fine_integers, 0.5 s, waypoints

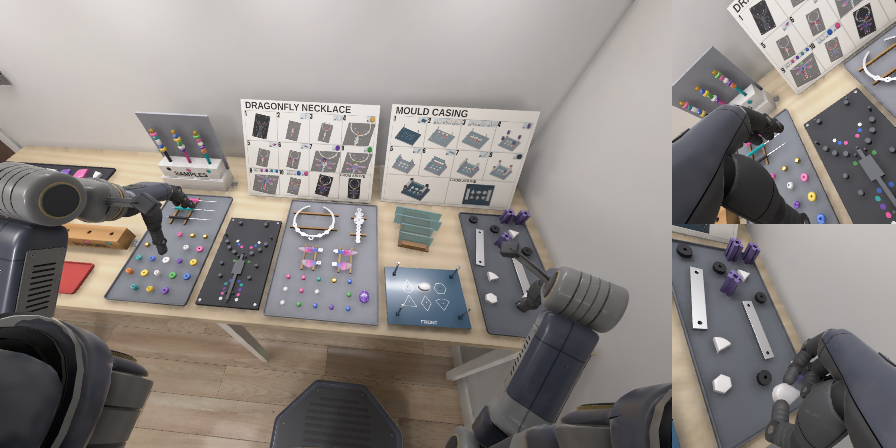R 352 -382 123, 0 0 -100, 65 -76 0, 9, tips 17 30 107, 18 62 108, 6 45 64, -10 43 57, -22 42 51. L 404 369 230, 0 0 -100, -100 0 0, 96, tips 15 12 123, 21 -106 124, 4 -106 125, -13 -107 122, -28 -104 102. Base. Camera 106 8 664, 60 5 -79, 9 -100 0
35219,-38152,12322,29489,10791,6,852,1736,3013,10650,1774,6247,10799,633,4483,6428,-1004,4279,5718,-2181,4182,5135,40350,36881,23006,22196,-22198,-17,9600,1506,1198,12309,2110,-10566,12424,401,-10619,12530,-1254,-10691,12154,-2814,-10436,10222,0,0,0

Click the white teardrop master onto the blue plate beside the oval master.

35290,-38048,15814,29444,10922,2,0,1688,3269,10499,1838,5733,10566,637,4470,6370,-1024,4238,5652,-2119,4104,5208,40346,36855,23016,22193,-22195,-25,9600,1505,1198,12309,2110,-10566,12424,401,-10619,12530,-1254,-10691,12154,-2814,-10436,10222,12,9,3
